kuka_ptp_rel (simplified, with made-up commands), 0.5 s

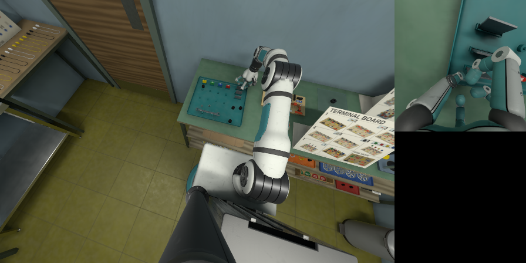R joints -3 69 54 4 67 -50, 726 54 23, -16 5 -99, 61 79 -6, 22, tips 0 3 145, 26 -9 108, 16 22 108, -16 22 108, -26 -9 108. Torso joints 698. Base. Camera -3 203 818, 35 10 -93, 28 -96 0

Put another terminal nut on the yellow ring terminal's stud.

PTP_REL {A1 0.47, A2 -1.88, A3 3.62, A4 -0.29, A5 -1.94, A6 28.26}
GRIP(22.7)
SET_thumb({thumb_x 0.0, thumb_y -2.6, thumb_z 1.2})
